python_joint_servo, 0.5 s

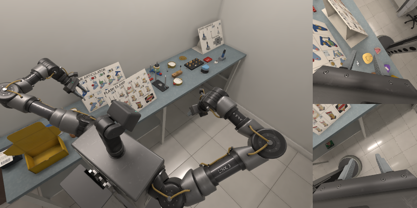R joints 122 34 -96 112 -68 18 -59, 519 -136 354, 23 34 -91, 82 -57 0, 62. L joints 50 123 -48 111 -68 49 -141, 254 569 312, 27 -47 -84, -86 -51 0, 50. Torso joints 778. Base. Camera -79 -289 1102, 53 38 -76, 58 -81 0
right.servo_j([2.129, 0.596, -1.672, 1.961, -1.189, 0.320, -1.030])
right.gripper.move(0.062)
left.servo_j([0.874, 2.142, -0.839, 1.932, -1.178, 0.860, -2.459])
left.gripper.move(0.050)
torso.move(0.778)
base.move(0.000, 0.000, 0.000)

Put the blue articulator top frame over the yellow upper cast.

right.servo_j([2.128, 0.596, -1.672, 1.963, -1.188, 0.318, -1.029])
left.servo_j([0.976, 2.222, -1.222, 1.830, -1.076, 0.686, -2.533])
